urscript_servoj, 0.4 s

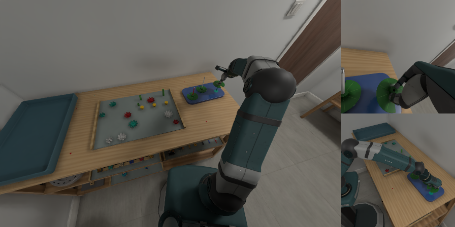R joints 11 31 85 25 19, 720 -104 101, 10 18 -98, 89 -45 0, 6, tips 15 32 124, 15 61 125, 6 45 62. Torso joints 492. Camera 14 181 615, 60 6 -80, 10 -99 0
servoj([0.1946, 0.5451, 1.4897, 0.4290, 0.3390])
rq_move(239)
set_thumb([0.015, 0.032, 0.124])
set_index([0.015, 0.061, 0.125])
set_middle([0.006, 0.045, 0.062])
set_torso([0.492])

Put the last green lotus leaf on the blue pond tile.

servoj([0.1941, 0.5537, 1.4944, 0.4165, 0.3393])
rq_move(255)
set_thumb([0.016, 0.044, 0.120])
set_index([0.017, 0.048, 0.121])
